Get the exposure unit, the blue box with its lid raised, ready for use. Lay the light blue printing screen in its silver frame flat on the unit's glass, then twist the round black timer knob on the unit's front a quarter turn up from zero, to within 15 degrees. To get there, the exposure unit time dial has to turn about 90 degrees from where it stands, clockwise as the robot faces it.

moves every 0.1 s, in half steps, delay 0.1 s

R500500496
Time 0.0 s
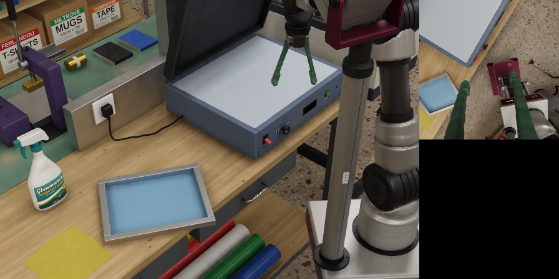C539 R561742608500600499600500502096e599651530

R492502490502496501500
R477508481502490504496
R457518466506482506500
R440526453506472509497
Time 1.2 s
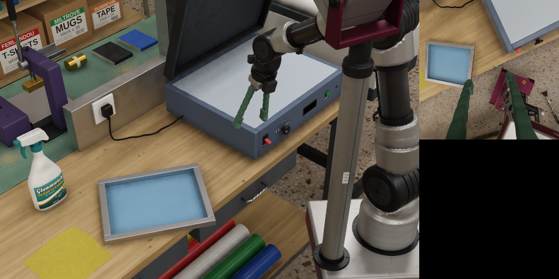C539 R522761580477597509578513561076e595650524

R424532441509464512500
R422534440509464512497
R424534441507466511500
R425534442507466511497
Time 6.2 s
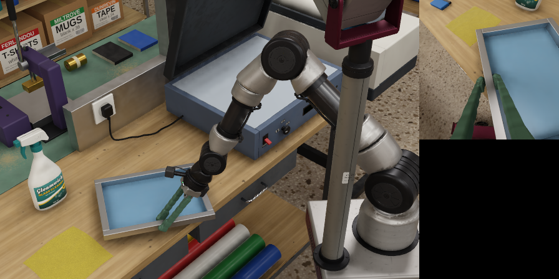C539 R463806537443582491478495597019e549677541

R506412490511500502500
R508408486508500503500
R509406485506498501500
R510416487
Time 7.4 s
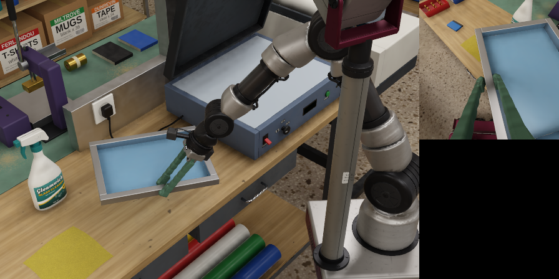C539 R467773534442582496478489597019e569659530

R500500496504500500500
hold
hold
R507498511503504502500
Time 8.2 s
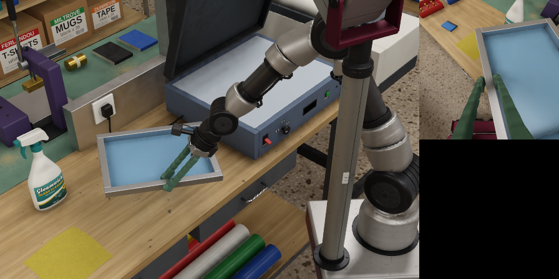C539 R471772543442581501486488598019e573658532

R543500590503524499500
R544500596503524499500
R544498596504522498500
R544498596504524498500
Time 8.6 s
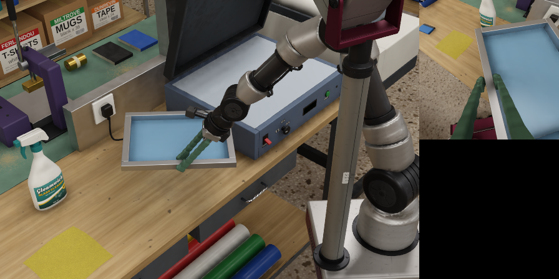C539 R480773564444582511503489599019e579657536

R544498593504524500500
R545498594504524500500
R546498597504524498500
R544498596504524498500
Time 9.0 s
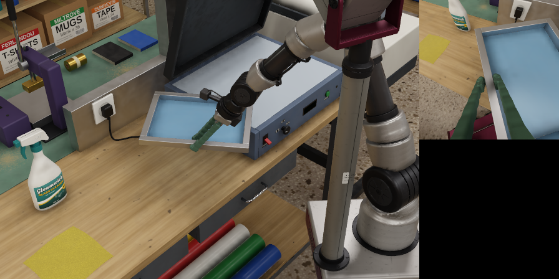C539 R492773588448582522523489597019e583657540

R544498596503524499500
R544498596503524499500
R547498595504524498500
R545498594504524498500
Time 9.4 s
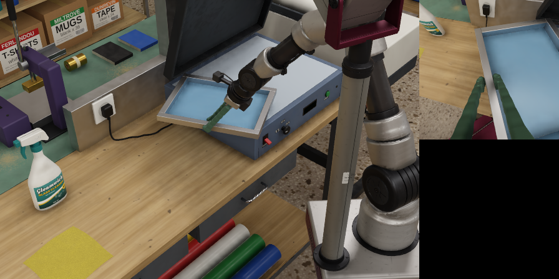C539 R500773608453583529539490592019e585659546

R545496594504524498500
R547496595504524498500
R546496597504524500500
R547498595506524499500
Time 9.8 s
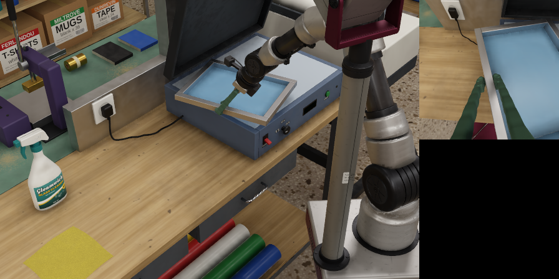C539 R510773629460584537555489583019e585662552

R545498594504524498500
R537500591504522498500
R533504591504520498500
R519514580504514498500
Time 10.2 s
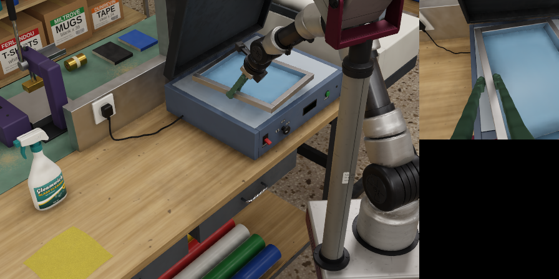C539 R519774651467584543568489572019e583668560

R503524570506508499500
R490532557504504500500
R485536543
R491532522
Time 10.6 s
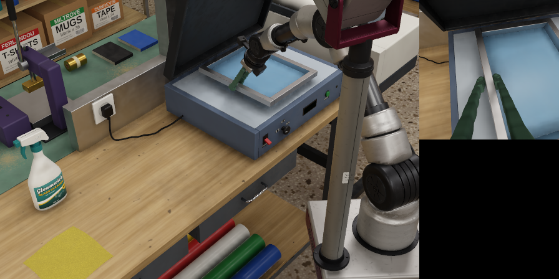C539 R520781666470584545572489568019e579678571

R494526506
R498512496
hold
R499500494
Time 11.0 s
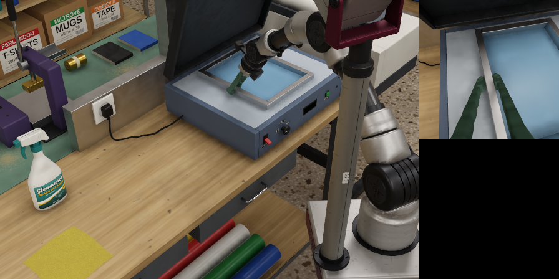C539 R519786669470583546572488568019e578680572

hold
R499498494498500499500
hold
R500498496499500497519
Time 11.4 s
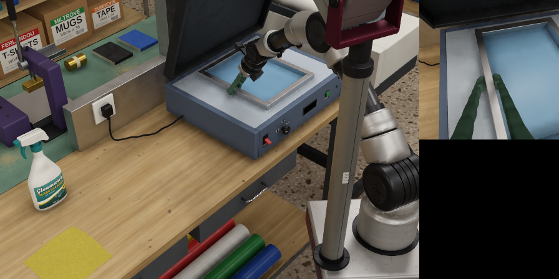C539 R519786668470584546572488568019e577680572

hold
hold
R499500497500500500500
hold
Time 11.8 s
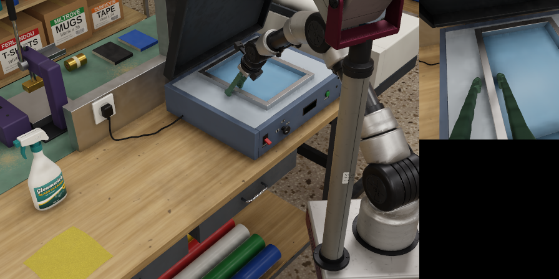C539 R519786668471584546572488568038e577680572

hold
hold
R499498494
R498498496
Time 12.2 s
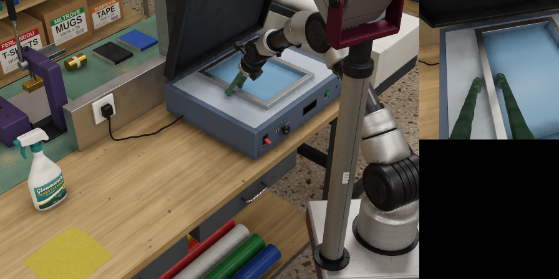C539 R519786669471584546572488568038e577680572

hold
hold
hold
R511472486503500499503
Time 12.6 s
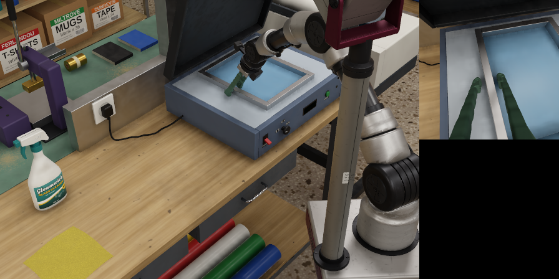C539 R519786669471584546572488568038e577680572

R524446473503498499506
R542436455503498499500
R556446443502498497500
R567470433503498495500
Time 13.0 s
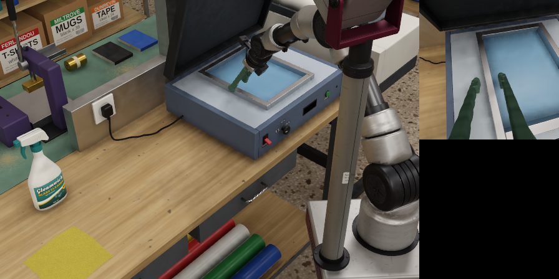C539 R527775660471583547571486569044e584669563

R572492425502498497503
R579502422502498497500
R577504425504498498500
R575506424503498495500
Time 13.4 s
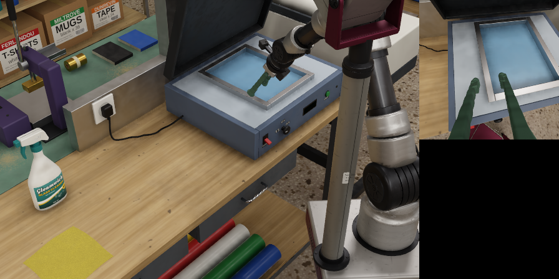C539 R542774647472582549570483569047e594659551

R575510424503498495500
R572524429503498495500
R565544437503498495503
R551570449505498496500
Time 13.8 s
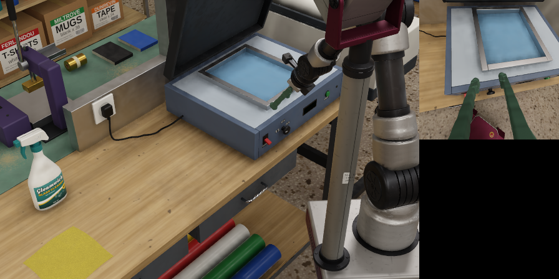C539 R558778631473581552569479569047e600655543

R531584465505498496500
R514580481503498495500
R506562490502498497500
R501532494
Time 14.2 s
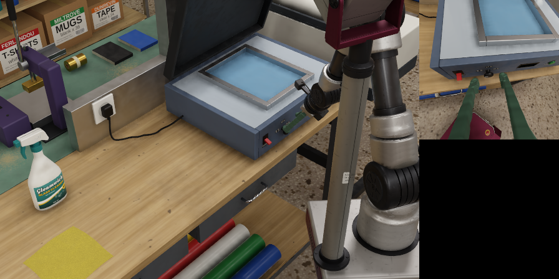C539 R565796625474580554567474570050e594661554

hold
hold
R499498497
hold
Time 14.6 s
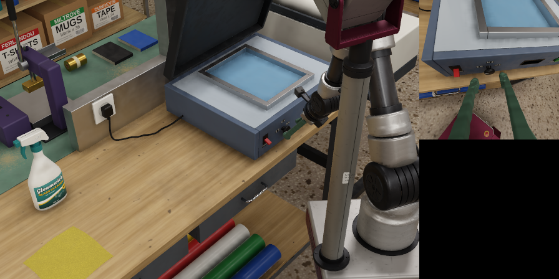C539 R565797625474580554567474570050e593662555

hold
hold
R488512511506498506497
R479524527511496512496e513550578
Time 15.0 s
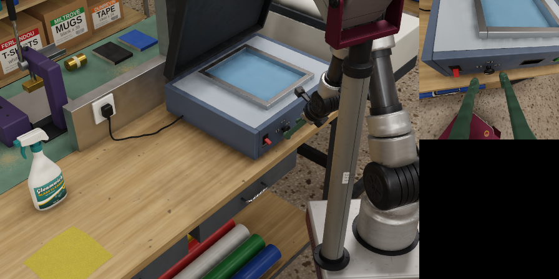C539 R565797625474580554567474570050e593663557

R477530533513496513500
R482526529511496512500
R486516515507496507500
R494508506
